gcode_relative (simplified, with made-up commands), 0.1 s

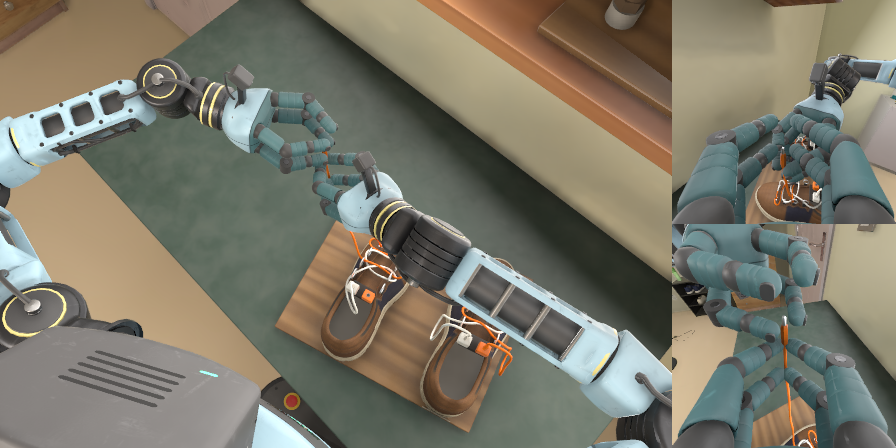R 438 87 350, 35 83 -43, 90 -42 -8, 1, tips 19 -8 131, 19 9 131, -19 6 132, -19 -6 132. L 449 100 413, 17 -97 -15, -98 -19 7, 12, tips 19 14 131, 19 -14 131, -19 -14 131, -19 14 131. Base. Camera 149 -127 1025, 31 23 -92, 48 -88 -6

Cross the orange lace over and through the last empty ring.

T1 G91 G1 X0.8 Y-0.2 Z0.4 A0.0 B0.0 C0.0 S0.0
T1 M100 (ring) 0.0 1.1 -0.8
T2 G91 G1 X-1.3 Y6.0 Z1.1 A0.0 B0.0 C0.0 S12.2
